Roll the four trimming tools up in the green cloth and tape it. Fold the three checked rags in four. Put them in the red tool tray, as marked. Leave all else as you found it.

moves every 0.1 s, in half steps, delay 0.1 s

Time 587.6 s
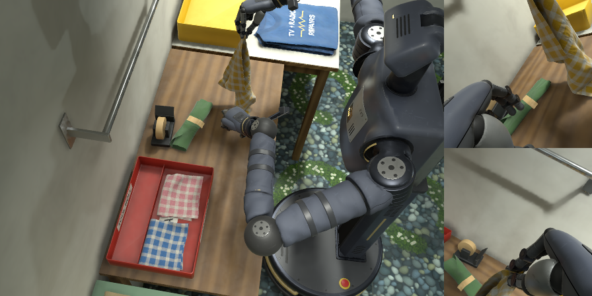C557 R525738511473593477404475509000t514539626i524549625m508551627r490543556l478542551e624722568 L521785454493598521562521424051t515486624i524420626m506420625r490460566l479461559e533743344

hold
hold
hold
hold
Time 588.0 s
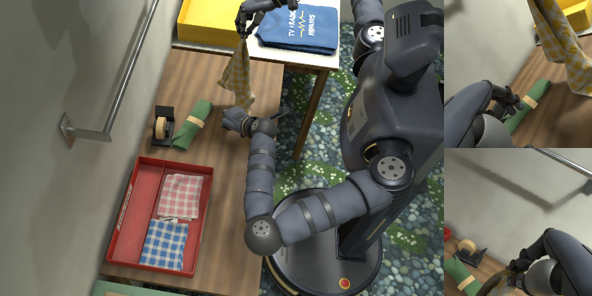C557 R525738511473594477404475509000t514539626i524549625m508551627r490543556l478542551e624722568 L521785454493598521562521424051t515486624i524420626m506420625r490460566l479461559e533743344

hold
hold
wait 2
R500500498500502500500 L501500496502498498500
R499502494 L500500492505496495500
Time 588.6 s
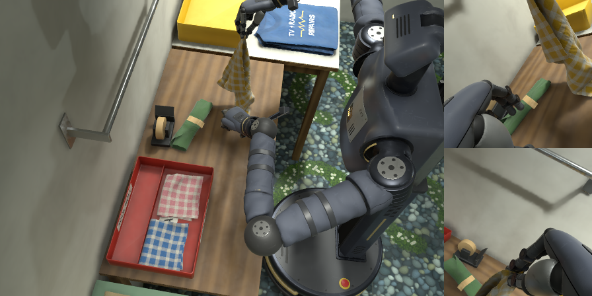C557 R525738511473593477404475510000t514539626i524549625m508551627r490543556l478542551e624722568 L521785454493597521562521424051t515486624i524420626m506420625r490460566l479461559e533743344

R500506490500504500500 L501500484509494492500
R499508486502508500500 L503500475510490490500
R498508482502510498500 L504502469514488487500
R498510478502510498500 L503502467515486485500i500501500m500501500
